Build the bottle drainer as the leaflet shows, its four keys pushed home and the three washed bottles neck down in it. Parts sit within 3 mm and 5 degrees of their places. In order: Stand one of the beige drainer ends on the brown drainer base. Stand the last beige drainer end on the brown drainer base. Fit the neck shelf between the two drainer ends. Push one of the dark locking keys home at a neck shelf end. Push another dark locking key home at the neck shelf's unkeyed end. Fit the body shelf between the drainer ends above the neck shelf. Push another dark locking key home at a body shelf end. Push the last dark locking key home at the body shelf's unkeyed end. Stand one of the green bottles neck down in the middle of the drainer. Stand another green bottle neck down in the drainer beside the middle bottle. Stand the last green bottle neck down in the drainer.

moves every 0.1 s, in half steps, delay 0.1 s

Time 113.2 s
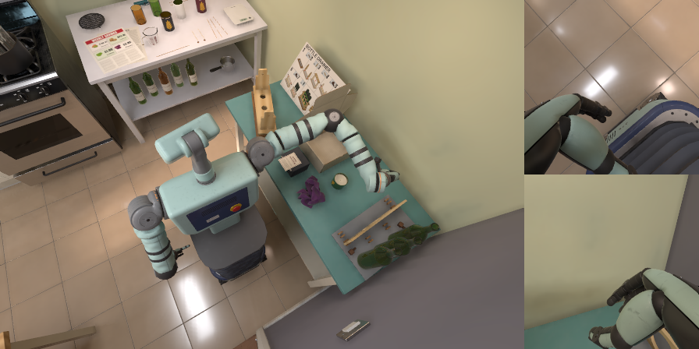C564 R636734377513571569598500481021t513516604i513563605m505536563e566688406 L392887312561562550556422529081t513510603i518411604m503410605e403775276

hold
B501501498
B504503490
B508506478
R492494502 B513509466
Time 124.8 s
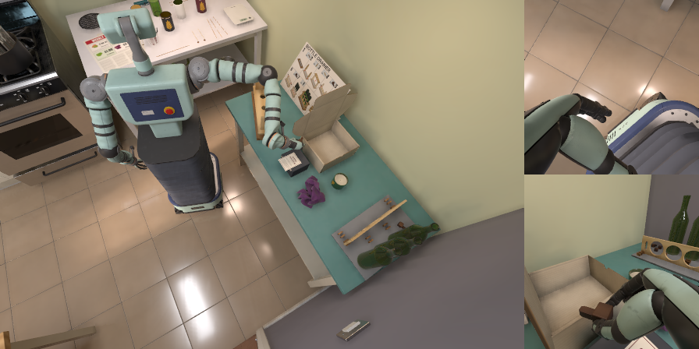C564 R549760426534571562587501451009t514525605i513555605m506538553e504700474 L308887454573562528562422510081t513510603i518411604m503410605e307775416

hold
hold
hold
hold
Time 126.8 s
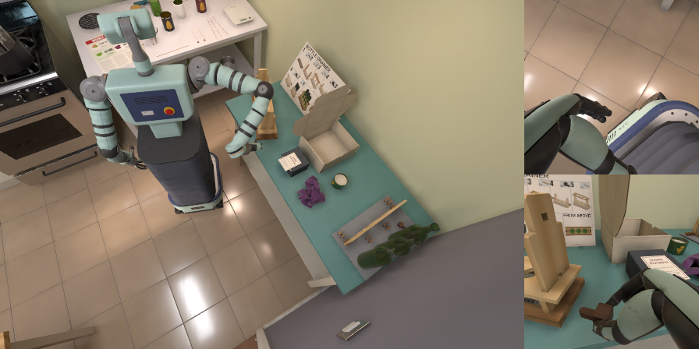C564 R493778438495576564600506500009t513525605i513555605m506538553e502706462 L308887454574562528562422510081t513510603i518411604m503410605e307775416

R543504556507488496500
R554506534
R556508519
R550506511500498500500
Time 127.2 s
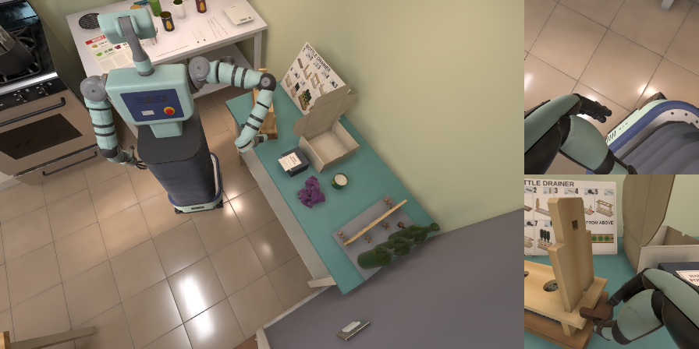C564 R503780449492574567600504508009t513525605i513555605m506538553e503705469 L308887454573562528562422510081t513510603i518411604m503410605e307775416

R537504509
R520500507
hold
R498496501499502498500
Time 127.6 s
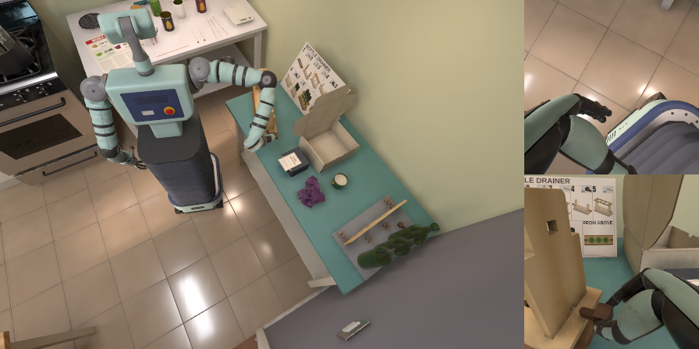C564 R511781450491574567600504509009t513525605i513555605m506538553e504705471 L308887454573562528562422510081t513510603i518411604m503410605e307775416

Rt502508498
hold
R497498504
R497500511
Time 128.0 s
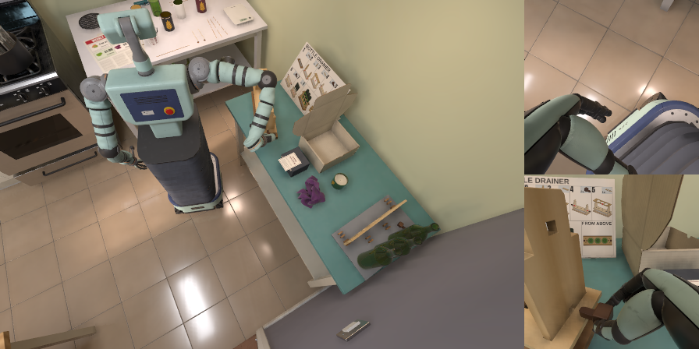C564 R510781450492574567600504508009t514525605i513555605m506538553e504705471 L308887454573562528562422510081t513510603i518411604m503410605e307775416

R496504518
R497502520
R497500520
R497498520502500499500
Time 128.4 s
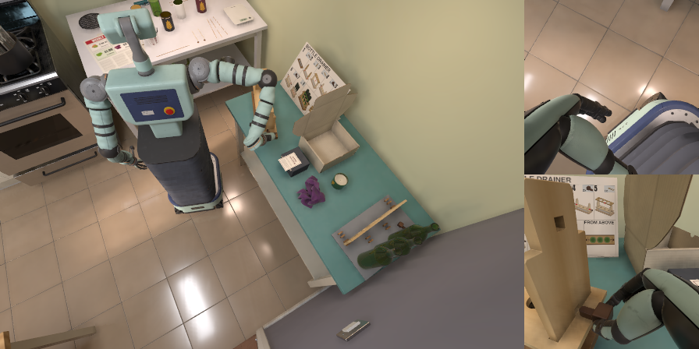C564 R510782453492574567600504508009t514525605i513555605m506538553e504704473 L308887454573562528562422510081t513510603i518411604m503410605e307775416

R496498518504500500500
R496498518507500501500
R496498518507500501500
R496498518507500501500t500508498
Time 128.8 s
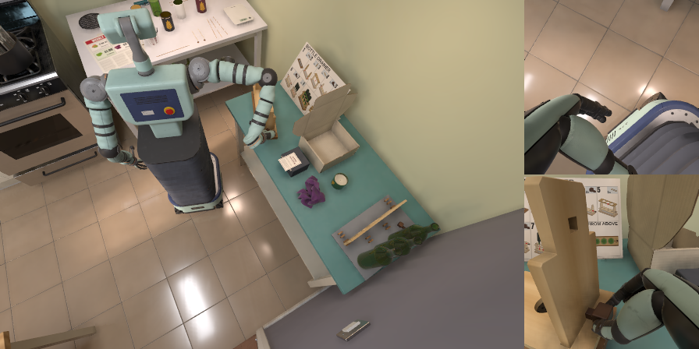C564 R510782457492571569600503508009t514525605i513555605m506538553e504704474 L308887454573562528562422510081t513510603i518411604m503410605e307775416

R497498515
R498498508
hold
hold
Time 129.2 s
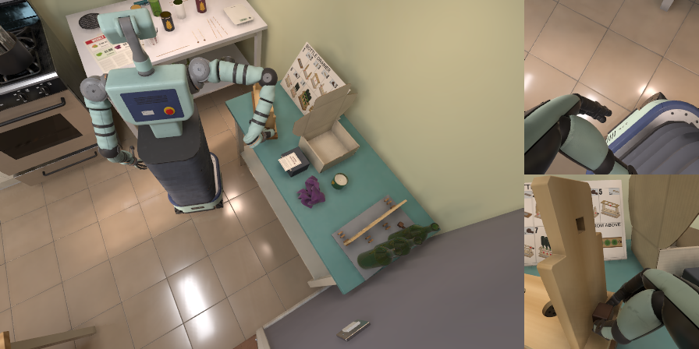C564 R510783460492570571600503508009t513525605i513555605m506538553e504704475 L308887454573562528562422510081t513510603i518411604m503410605e307775416

Rt500504499i500496499
Rt501500500i500499500
Rt500499500i500501500
Rt500498500i500502500
Rt500498500i500502500
Rt500497500i500503500
Rt500492500i500507500m500499504
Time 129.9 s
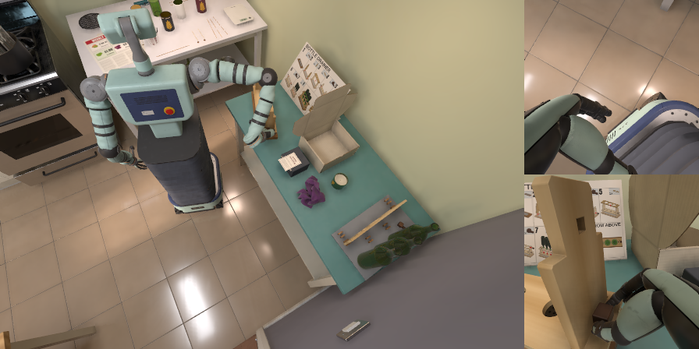C564 R510783460492570571600503508013t513522605i513557606m506538553e504704475 L308887454573562528562422510081t513510603i518411604m503410605e307775416

Rm500500505
Rm500500506
Rm500500505
Rm500500504
